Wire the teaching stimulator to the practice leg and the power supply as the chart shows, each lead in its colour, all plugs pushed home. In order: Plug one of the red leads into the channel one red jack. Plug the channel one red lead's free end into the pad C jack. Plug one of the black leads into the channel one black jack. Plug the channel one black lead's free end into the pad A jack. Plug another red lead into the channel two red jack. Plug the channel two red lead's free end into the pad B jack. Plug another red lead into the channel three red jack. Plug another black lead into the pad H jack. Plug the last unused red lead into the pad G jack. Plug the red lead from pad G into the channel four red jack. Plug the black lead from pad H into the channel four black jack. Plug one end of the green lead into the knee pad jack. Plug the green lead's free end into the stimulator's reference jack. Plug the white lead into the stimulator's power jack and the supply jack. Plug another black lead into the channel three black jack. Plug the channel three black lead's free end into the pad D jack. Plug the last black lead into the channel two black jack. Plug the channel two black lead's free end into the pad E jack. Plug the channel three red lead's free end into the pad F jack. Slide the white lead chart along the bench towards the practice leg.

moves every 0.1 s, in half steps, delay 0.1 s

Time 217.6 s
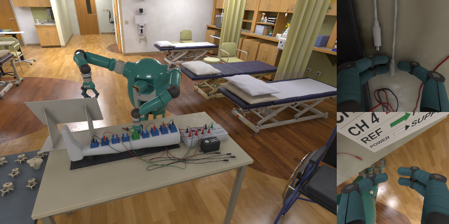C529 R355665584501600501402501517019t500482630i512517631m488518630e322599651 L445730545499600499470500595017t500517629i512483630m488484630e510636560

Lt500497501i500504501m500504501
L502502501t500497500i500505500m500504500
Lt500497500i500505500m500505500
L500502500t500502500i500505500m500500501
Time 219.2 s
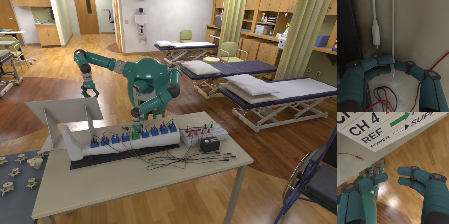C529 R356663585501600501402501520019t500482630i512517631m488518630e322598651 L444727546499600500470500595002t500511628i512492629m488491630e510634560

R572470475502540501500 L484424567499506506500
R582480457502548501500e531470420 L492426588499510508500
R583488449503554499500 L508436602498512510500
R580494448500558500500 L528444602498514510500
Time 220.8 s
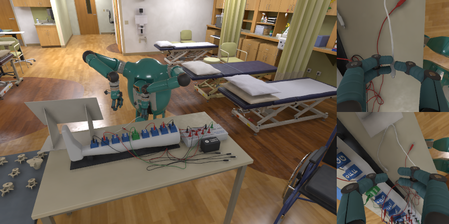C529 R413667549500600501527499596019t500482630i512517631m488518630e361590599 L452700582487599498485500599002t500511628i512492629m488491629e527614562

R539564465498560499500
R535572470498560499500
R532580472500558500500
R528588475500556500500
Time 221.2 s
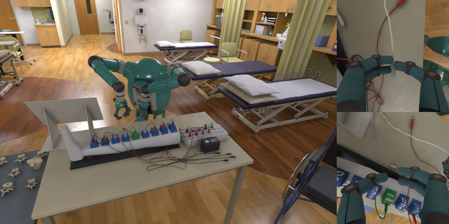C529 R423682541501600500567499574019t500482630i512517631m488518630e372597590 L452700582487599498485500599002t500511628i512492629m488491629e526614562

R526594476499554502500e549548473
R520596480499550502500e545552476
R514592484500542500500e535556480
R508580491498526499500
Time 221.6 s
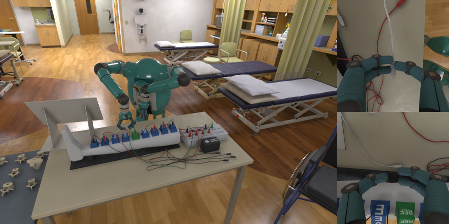C529 R428705536500600501593500538019t500482630i512517631m488518630e385612583 L452700582487599498485500599002t500511628i512492629m488491629e526614561

R505560493498512499500
R502532496
R500512500500502500500
hold
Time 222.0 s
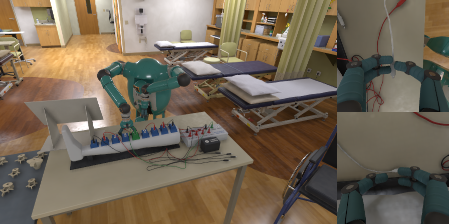C529 R429715535500600500596500529019t500482630i512517631m488518630e387617582 L452700582487599498485500599002t500511628i512492629m488491629e527614561

hold
R501514494500492500500
R501530487500484500500
R504542486500480500500
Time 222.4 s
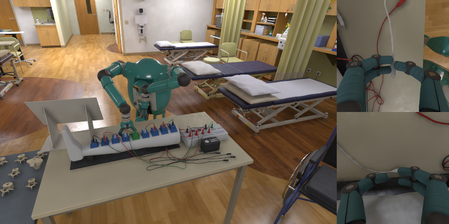C529 R430718534500600500594500533019t500482630i512517631m488518630e388621581 L452700582487599498485500599002t500511628i512492629m488491629e527614561

R503546484498480499500
R502544490498488499500
R500534496
R501518498
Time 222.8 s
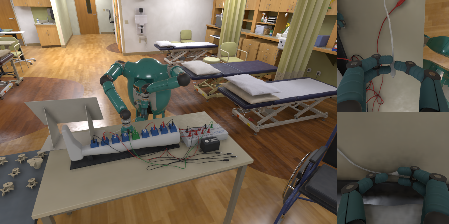C529 R430726531500600500590500543019t500482630i512517631m488518630e390628581 L452700582487599498485500599002t500511628i512492629m488491629e526614561

hold
hold
hold
R499500502
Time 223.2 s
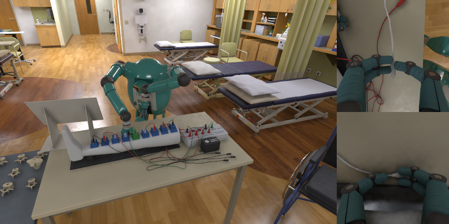C529 R430728531500600500590500543019t500482630i512517631m488518630e391630581 L452700582487599498485500599002t500511628i512492629m488491629e527614561

R495502511
R491502520m500499501
R487502529i500501500
R488502532
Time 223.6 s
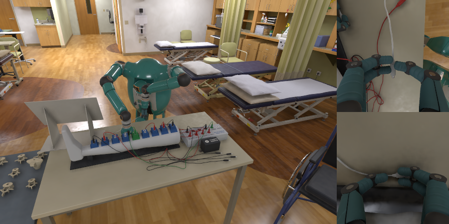C529 R429728533500600500590500543018t500482630i512517631m488517630e389628581 L452700582487599498485500599002t500511628i512492629m488491629e527614561

R489500530
R492502523
R494502513m500501500
hold
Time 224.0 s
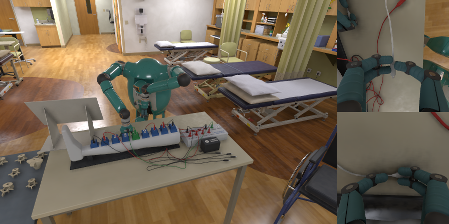C529 R427728539500600500590500543018t500482630i512518631m488516631e385624582 L452700582487599498485500599002t500511628i512492629m488491629e527614561

hold
R500496500500498500500t500499500
R502478501500492500500
R504460502500484500500
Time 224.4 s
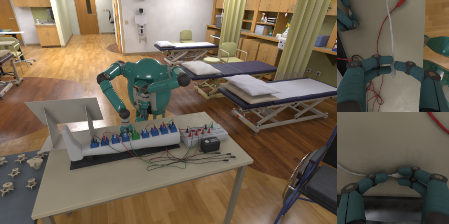C529 R427728540500600500590500543018t500482629i512518631m488517630e385623582 L452700582487599498485500599002t500511628i512492629m488491629e527614561

R505458502500466500500
R508468506500450500500t500501500
R509480508500442500500
R509490508500438500500
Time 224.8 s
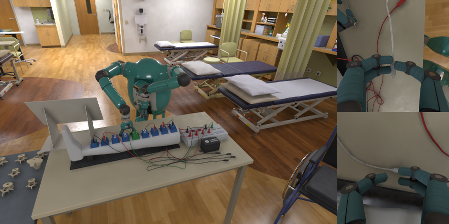C529 R428720541500600500577500564019t500481630i512518631m488517631e383618582 L452700582487599498485500599002t500511628i512492629m488491629e527614561

R512494507500436500500
R512498507500436500500
R512498507500436500500
R512500507500436500500
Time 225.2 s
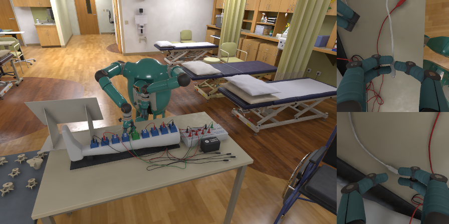C529 R430718542500600500539500592019t500482629i512518631m488517631e382619582 L452700582487599498485500599002t500511628i512492629m488491629e527614561

R513500506500436500500
R512500503498438499500
R512502503498440499500
R510504502500446500500
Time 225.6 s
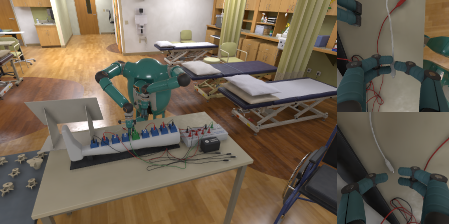C529 R433718544500600500491500600019t500482629i512518631m488517631e382621582 L452700582487599498485500599002t500511628i512492629m488491629e527614561

R508508501500456500500
R505508502500468500500
R504506502500484500500
hold
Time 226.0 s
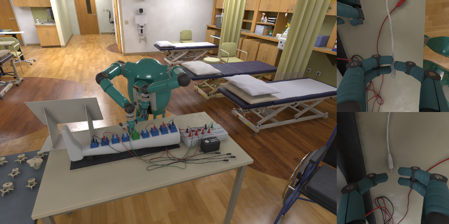C529 R435720544500600500459499591019t500482629i512518631m488517631e383623582 L452700582487599498485500599002t500511628i512492629m488491629e527614561

hold
R500500500500500500500
R498502499
R490518493500498500500
R480536487
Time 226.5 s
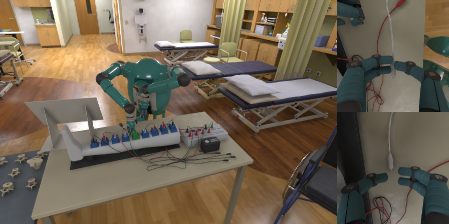C529 R435721544499600500457499590019t500482629i512518631m488517631e383623582 L452700582487599498485500599002t500511628i512492629m488491629e527614561

R476540485498498499500
R478532486498498499500
R485524489
R495518496
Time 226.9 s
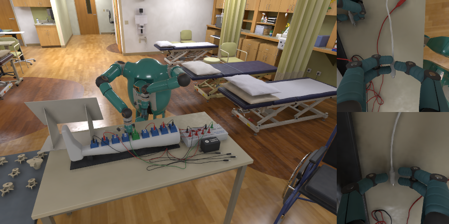C529 R430728541500600500455500589019t500482629i512518631m488517631e382629582 L452700582487599498485500599002t500511628i512492629m488491629e526614561

hold
R500506500t500499500
Ri500499500
Ri500499501
Rt500503501i500496501m500496501
R500504500t500504501i500496501
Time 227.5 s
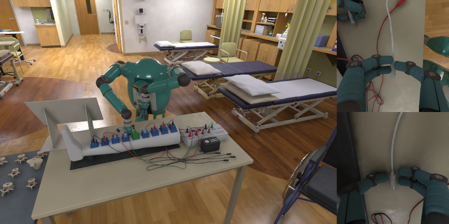C529 R430729541500600500455500589018t500482629i512517630m488517630e382631582 L452700582487599498485500599002t500511628i512492629m488491629e527614561

R500502500i500496501m500496501
Rt500503500i500496500m500495500
R497500501t500503500i500495500m500495500
Rt500503500m500495500
